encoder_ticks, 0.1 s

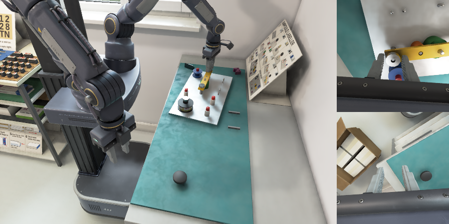R joints -23 -3 -65 120 -23 50 1, 255 -437 190, 0 0 -100, 48 88 0, 35. L joints -25 54 -51 93 28 45 126, 501 270 80, 0 0 -100, -42 -91 0, 34. Torso joints 530. Base. Camera 461 -833 714, -12 74 -66, 99 16 0
1784,2010,1313,3418,1782,2611,2055,35,1769,2666,1471,3112,2362,2558,3481,34,530,0,0,2048

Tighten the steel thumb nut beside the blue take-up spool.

1784,2011,1313,3418,1782,2611,2055,35,1740,2695,1416,3115,2434,2575,3680,0,530,0,0,2048
